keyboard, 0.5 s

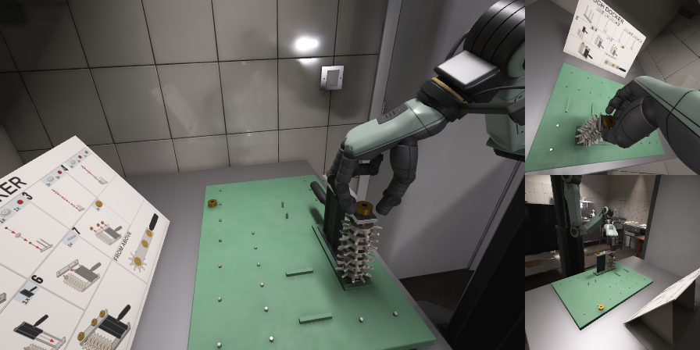R 161 231 336, 0 100 1, -96 0 30, 29, tips 19 32 149, 31 80 150, 8 80 150, -13 49 75. Base. Camera 422, -2 46 89, 100 4 0

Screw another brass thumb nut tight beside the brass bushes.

> a1 q39 x1 ring 0 0 2
